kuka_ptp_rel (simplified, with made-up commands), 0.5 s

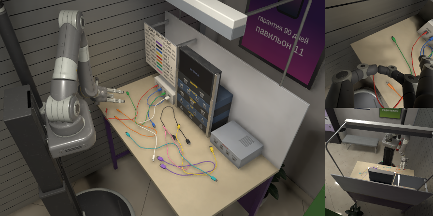R joints -66 46 0 138 22 -52 93, 286 434 119, 36 53 -77, 90 -41 13, 0, tips 0 -14 158, 30 111 168, 0 6 159, -30 116 164. Torso joints 953. Camera 146 -994 1338, 25 68 -69, 94 -35 0

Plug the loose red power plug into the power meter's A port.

PTP_REL {A1 0.29, A2 4.36, A3 0.75, A4 -0.66, A5 1.57, A6 -4.46, A7 1.33}
GRIP(11.5)
SET_thumb({thumb_x 0.0, thumb_y -7.8, thumb_z 1.0})
SET_index({index_x 0.0, index_y 12.7, index_z -9.4})
SET_middle({middle_x 0.0, middle_y 13.0, middle_z 1.5})
SET_ring({ring_x 0.0, ring_y 8.4, ring_z -7.4})
